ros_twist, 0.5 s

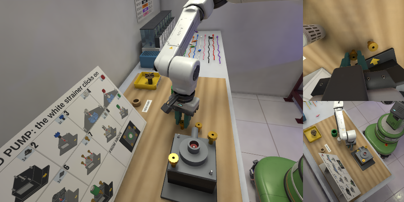R 701 34 48, 0 0 -100, -91 40 0, 25. Base. Camera 691 446 494, 23 -74 -63, -97 -21 -10

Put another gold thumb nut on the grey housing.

twist: {linear: {x: 0.001, y: 0.021, z: 0.097}, angular: {x: -0.01, y: 0.01, z: 1.42}}
gripper: {position: 0.011}
cmd_vel: {linear: {x: 0.000, y: 0.000}, angular: {z: 0.000}}
